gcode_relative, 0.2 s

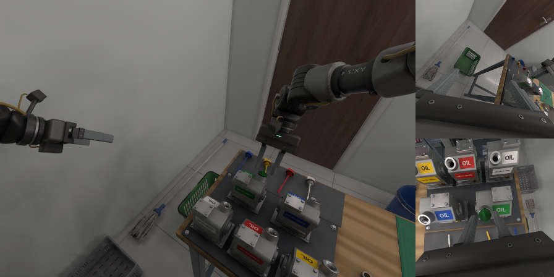R 531 -88 1000, -46 20 -86, 30 95 7, 37. L 458 391 1098, 62 -42 -66, -19 -90 40, 110. Base. Camera 134 16 1429, 75 14 -64, 18 -98 0

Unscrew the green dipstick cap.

T1 G91 G1 X0.4 Y0.1 Z0.0 A-3.4 B1.2 C-6.0 S36.9
